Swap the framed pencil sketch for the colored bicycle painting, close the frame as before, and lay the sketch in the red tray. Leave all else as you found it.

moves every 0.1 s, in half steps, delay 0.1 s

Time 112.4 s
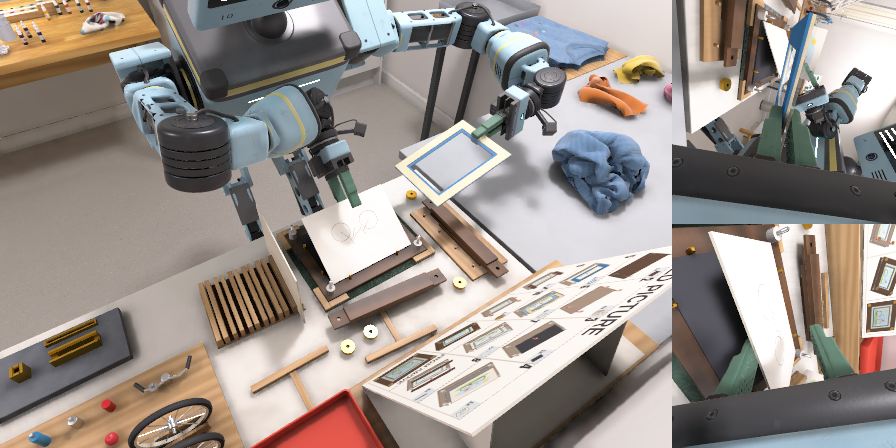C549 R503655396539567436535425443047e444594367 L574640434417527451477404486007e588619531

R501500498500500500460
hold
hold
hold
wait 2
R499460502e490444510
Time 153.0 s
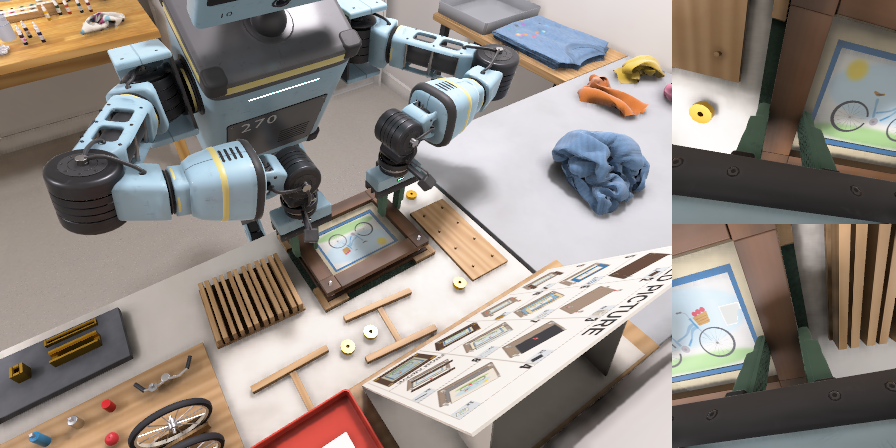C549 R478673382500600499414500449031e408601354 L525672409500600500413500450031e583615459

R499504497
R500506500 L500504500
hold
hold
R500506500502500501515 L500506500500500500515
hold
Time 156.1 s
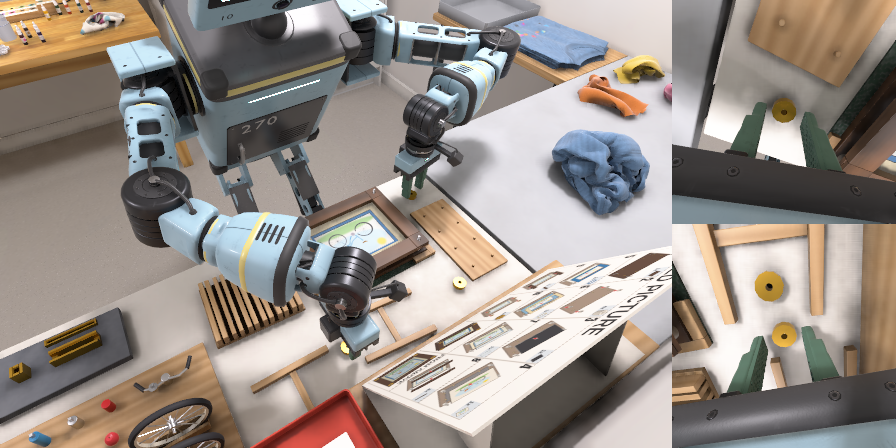C549 R500679330500600500553500415038e428613357 L542677428500600500425500433038e593617485

R500514500e502506501 L500514500
R498508499 L500506500
R500502500 L500502500
hold
R500500500
R500500500499500502482 L500500500500500500482
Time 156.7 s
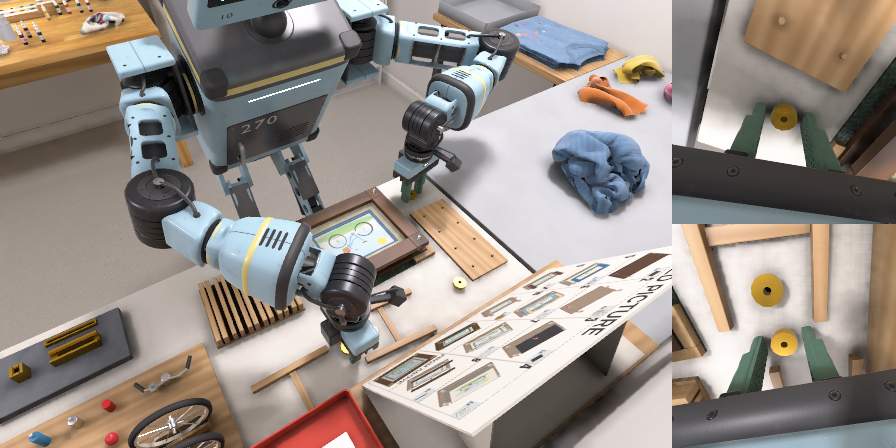C549 R500681330500600500553500415038e428614357 L542679428500600500425500433038e592618485

hold
R500500500500500500500
hold
hold
R500500500500500500492 L500500500500500500492
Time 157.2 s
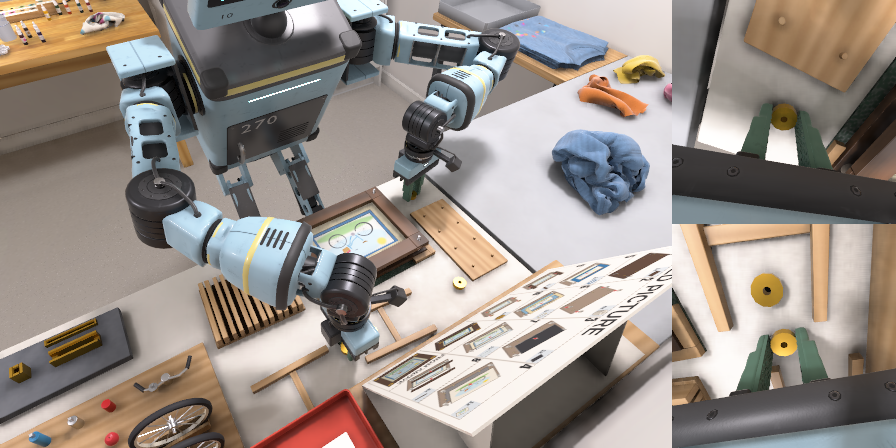C549 R500681330499600500553500415025e429614357 L542679428500600500425500433026e592618485

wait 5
R500498500
hold
hold
hold
R500470500500458500500 L500472500500484500500
R500440500501414498500 L500446500500468500500
R499426502501400498500e491462500 L500436500500462500500
R496432507500400500500 L496438500500462500500
R494444527498400499500 L484442496500462500500e497466485
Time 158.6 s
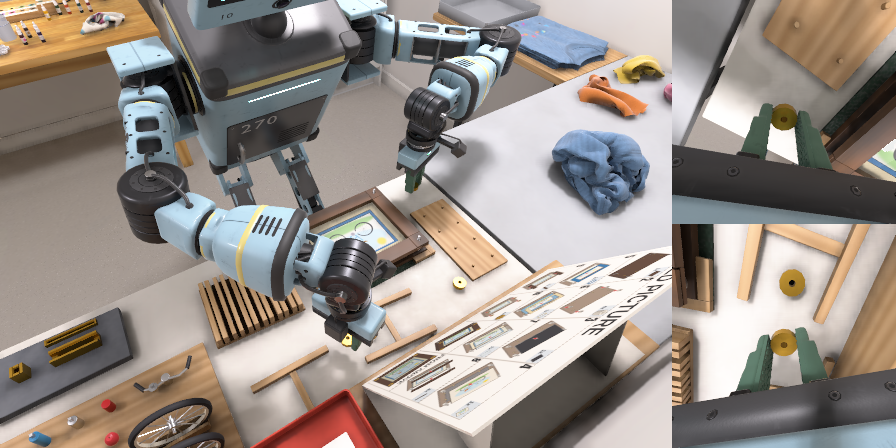C549 R500668330500600500592500461025e427607357 L542668428500600500443500418026e593613486

R490460547498400499500 L470452492500462500500
R485476558500400500500 L453470490500462500500
R484490565502400501500e469492494 L443486486500462500500
R482496568500400500500e469492494 L440494484500462500500
R482496568500400500500e471498495 L439494486500462500500
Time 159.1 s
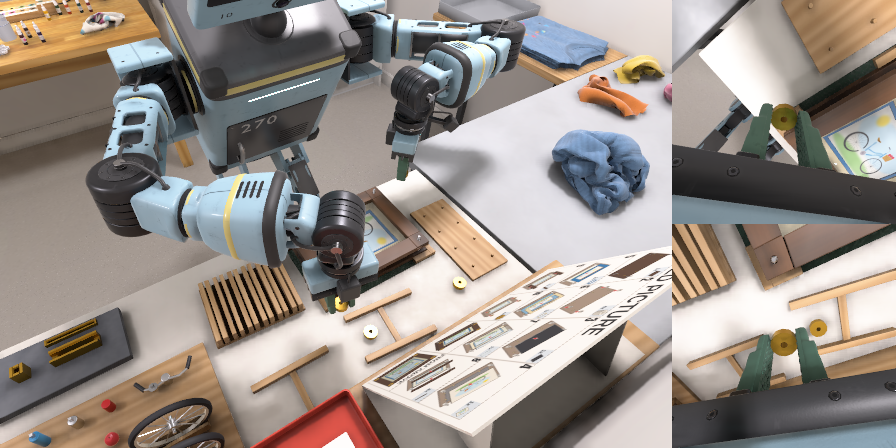C549 R497660343500600499589500545025e420604355 L533659425500600500473500404026e590608476

R484494569502400501500e479498497 L439494486500462500500
R485494563502408501500e483502497 L443496486500464500500
R492498539501444498500e488504498 L465498492499478502500
Re494502499
R502498501502498501500 L500498500
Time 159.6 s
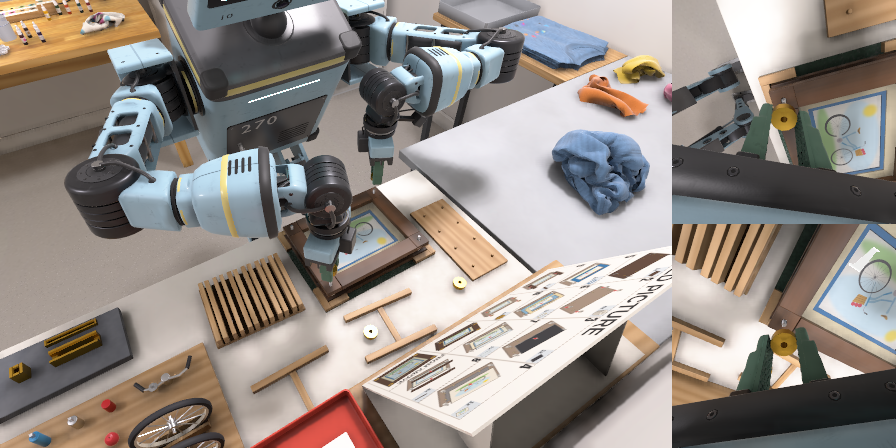C549 R492660359501600500528500596025e414604354 L518658422500600500504500400026e584606461

L500500500500500500500
hold
R498504499 L499504502
R498524499 L499526502
R499546497 L497546501e501518498
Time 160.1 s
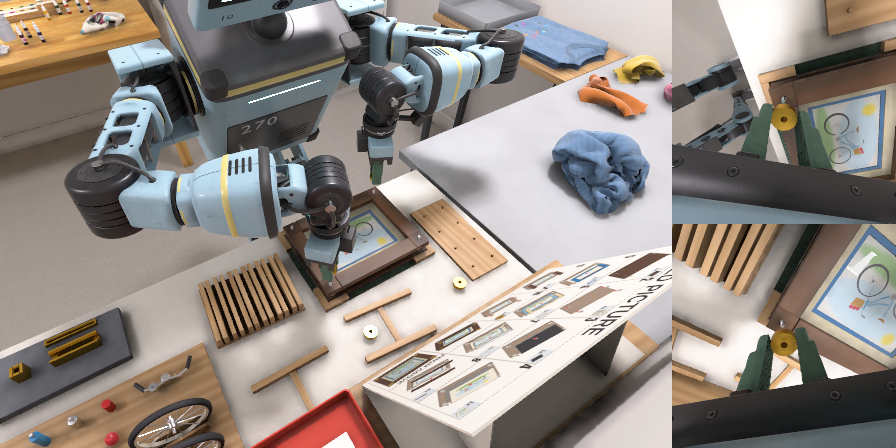C549 R492660359500600500527500596025e414604354 L518658422500600500504500400026e584607461

R501542498 L497540501
R501522498 L500522500
R500512500498500499500 L500512500
R500510500 L500508500
R500508500 L500508500
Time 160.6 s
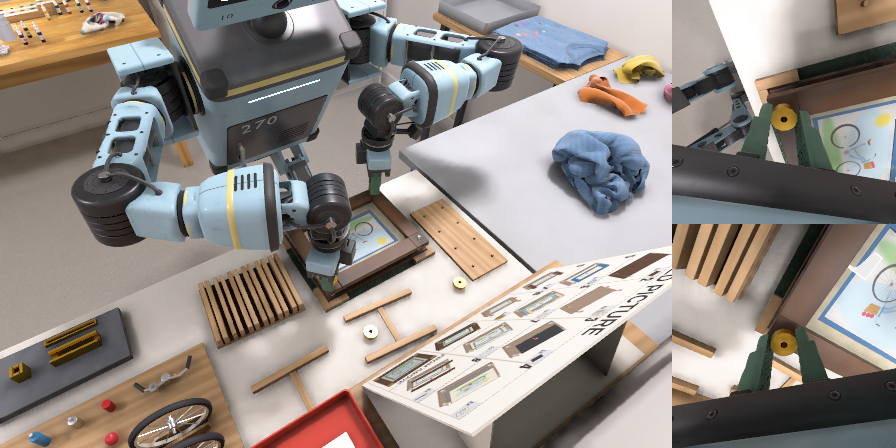C549 R492668359500600500527500596025e414608354 L518666422500600500504500400026e584610461

R500506500 L500508500
R500504500
L499504502
hold
hold
R500502500500546500500 L499504502502546501500
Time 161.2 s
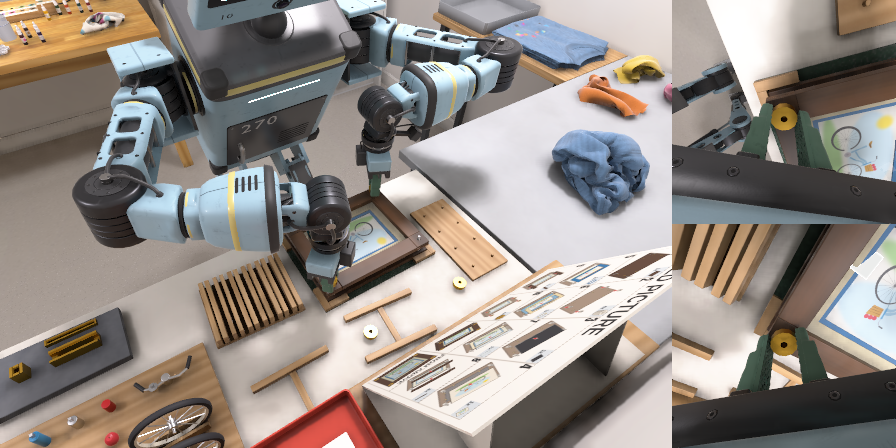C549 R492669359500600500527500596025e414609354 L518667422500600500504500400025e584611461

R500502500500594500500e500496500 L499504502502594501500
R500502500502610501500 L499504502500610500500
R500502500501610503500e502494501 L500504500502610501500e500500500
R500502500499608502500 L500504500502610501500
R500502500500610500500 L500504500500610500500
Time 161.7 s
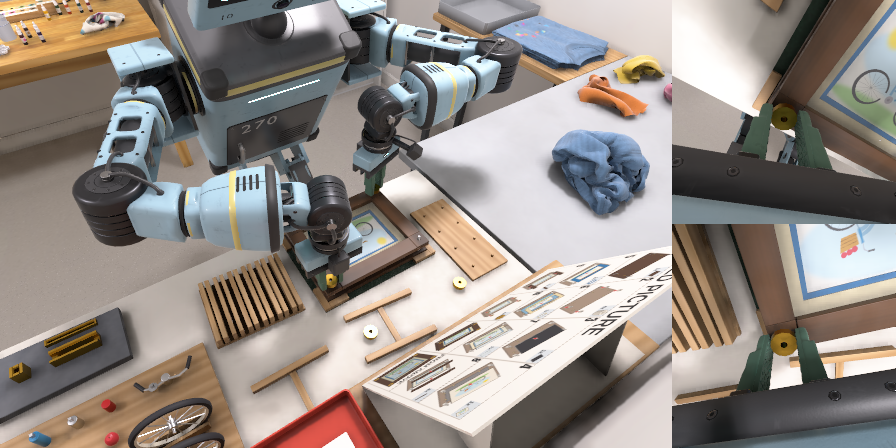C549 R492669359500600500591500541025e415608354 L518667422500600500427500432025e584611461

R500502500500610500500e500496500 L498504499500610500500
R500502500502610501500 L498504499502612501500
R500502500502610501500e500492500 L498504499500612500500e500498500
R500502500502608501500 L498504499500610500500
R500502500501608503500 L497502501502610501500
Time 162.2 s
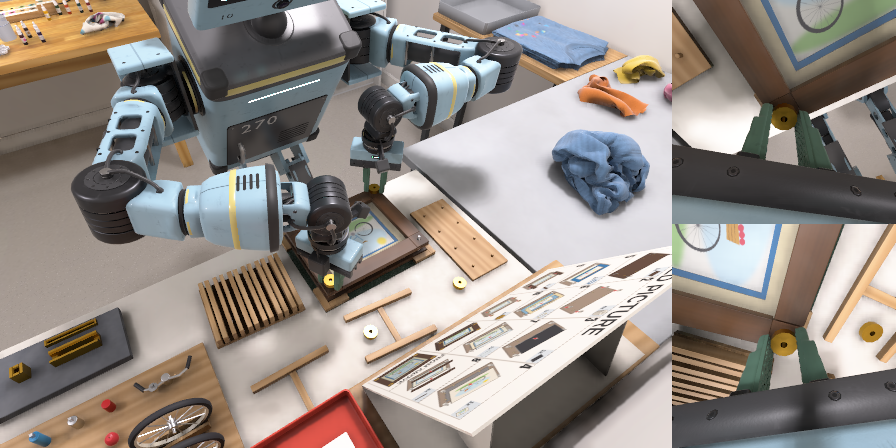C549 R492669359500600500581500442025e415607354 L518668422500600499404500530025e584612461

R500502500501610503500e502494501 L497502501502612501500
R500502500500610500500 L497502501502612501500
R500502500500610500500 L497502501501610503500e498498499
R500502500502610501500e502494501 L497502501501610503500
R500502500502610501500 L497502501502612501500
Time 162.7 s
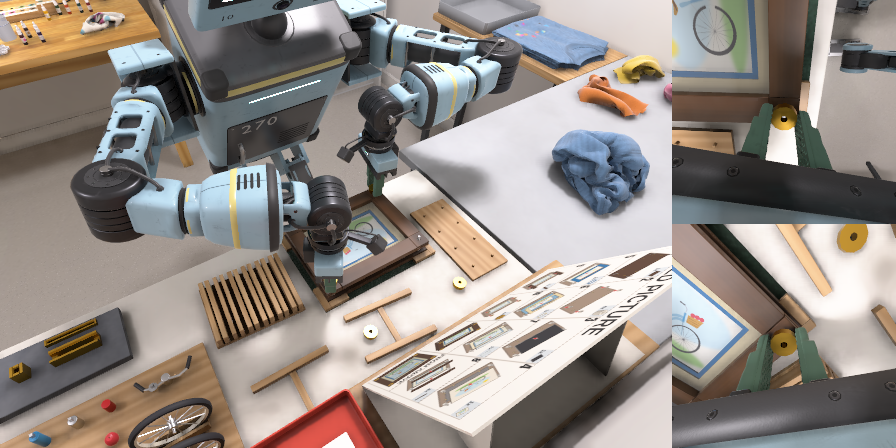C549 R492669359500600500490500400025e415606354 L518668422500600500477500597025e584612461

R500502500500610500500 L497502501502612501500
R500502500500610500500e500498500 L497502501502610501500
R500502500502608501500 L497502501502610501500
R500502500502608501500e502492501 L497502501502612501500e498498496
R500500500500610500500 L497502501502612501500
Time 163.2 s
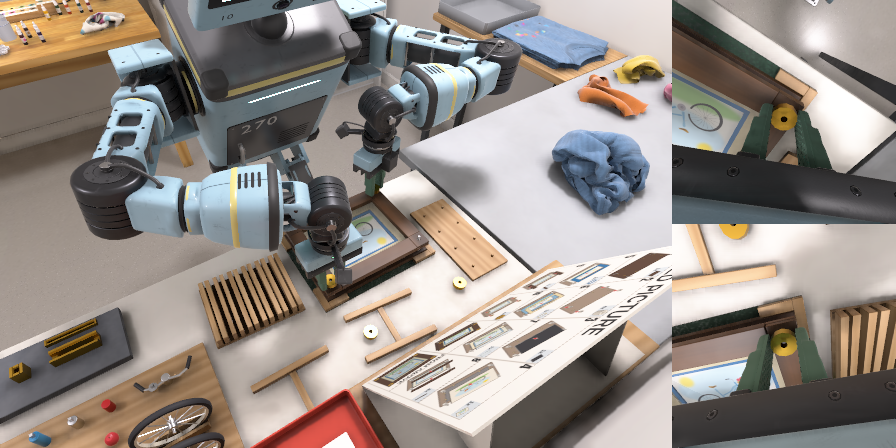C549 R492669359500600500405500468025e415604354 L518668422500600500580500560025e584612461

R500500500500610500500 L497502501502610501500
R500500500500610500500e502492504 L497502501502610501500e499500497
R500500500500610500500 L497502501499612502500
R500500500500610500500e503490502 L499502502499612502500
R500500500500602500500 L499502502502602501500
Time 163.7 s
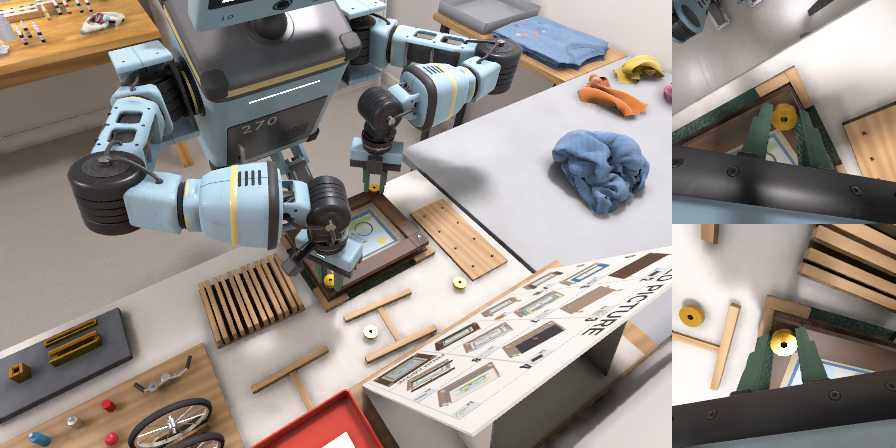C549 R492669359500600500419500558025e415602354 L518668422500600500595500470025e584612460

R500500500500562500500 L499502502502564501500
hold
R500500500500504500500
hold
hold
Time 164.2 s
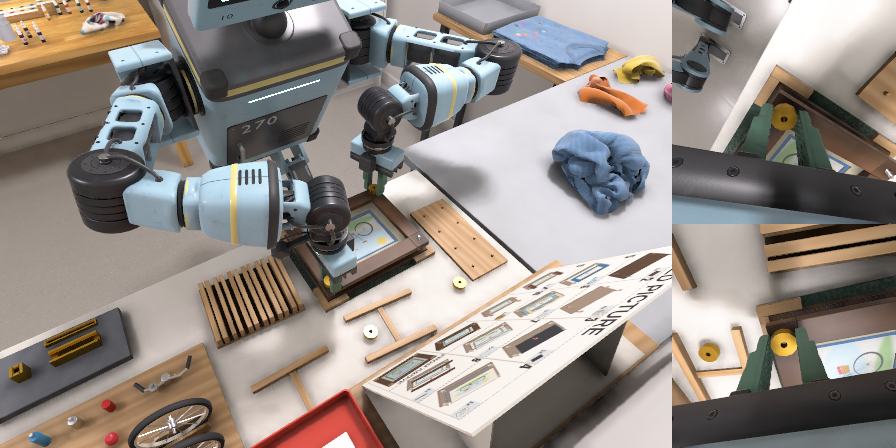C549 R492669359501600500447501585025e415601355 L518668422500600500577500436025e584612461

R500500500500452500515 L499502502502454501514
R500500500500406500508e500504500 L499502502500408500508e500496500
R500500500500392500500 L499502502500390500500
R500500500500392500500 L500498500500390500500
R500502500500390500500e500506500 L500500500500390500500e500498500
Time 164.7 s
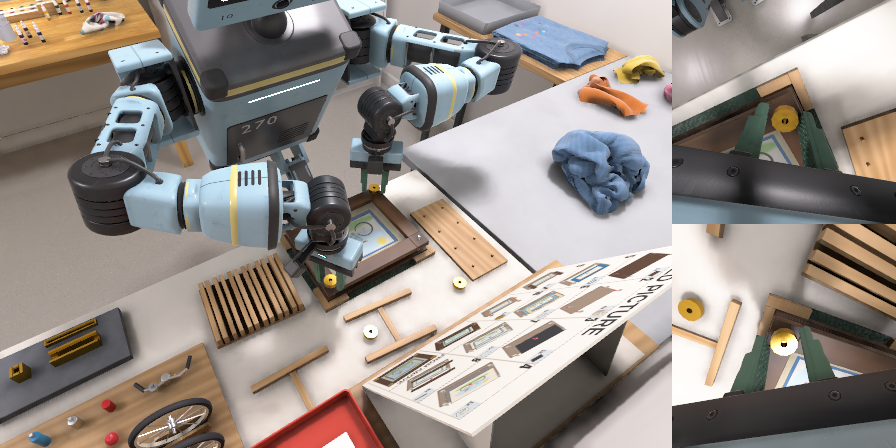C549 R492669359500600500403500524033e415603354 L518668422500600500600500507033e584613461

R500500500500390500500 L500500500500390500500
R500500500500392500500e500502500 L500500500500390500500
R500500500500392500500 L500500500500390500500
R500500500500390500500 L501500498500390500500
R500502500500390500500e498506499 L500500500501392498500e499496497
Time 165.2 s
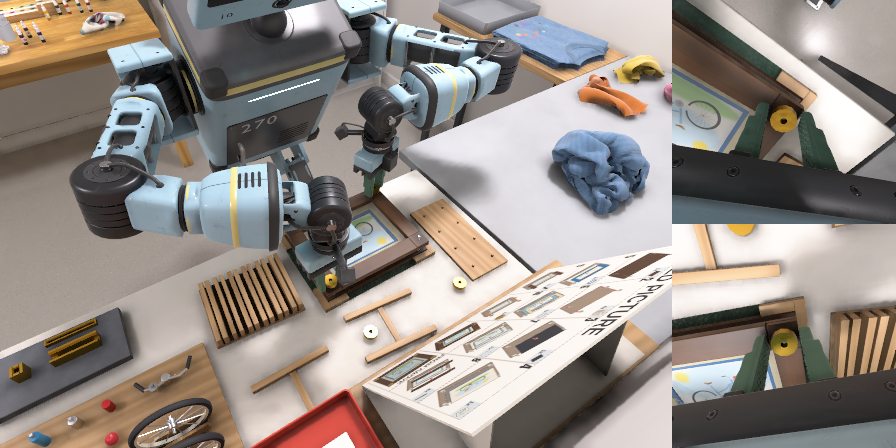C549 R492669359500600500423500436033e415604354 L517668422499600500553500585033e584612461

R500500500500390500500 L500500500501392498500
R500500500500390500500e500502500 L500500500500390500500
R500500500501390498500 L500500500500390500500
R500500500501392498500 L500500500500390500500e498496499
R498502499498392499500 L500500500498390499500
